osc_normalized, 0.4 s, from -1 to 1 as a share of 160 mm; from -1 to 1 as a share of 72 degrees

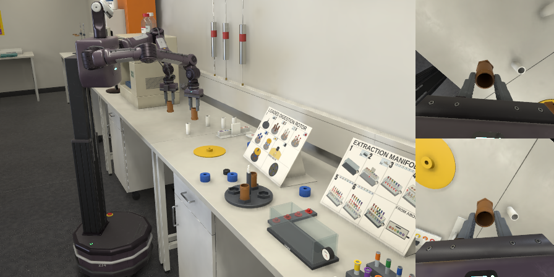R 588 -1 198, 0 0 -100, -89 46 0, 37. L 410 172 199, 0 0 -100, 96 -28 0, 36. Base. Camera 890 -2361 810, -9 94 -32, 100 9 -2

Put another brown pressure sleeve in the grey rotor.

[0.000, 0.000, -0.003, 0.000, 0.000, 0.000, 1.00, 0.004, 0.002, -0.002, 0.000, 0.000, 0.000, 0.52, -0.024, -0.481, 0.001]
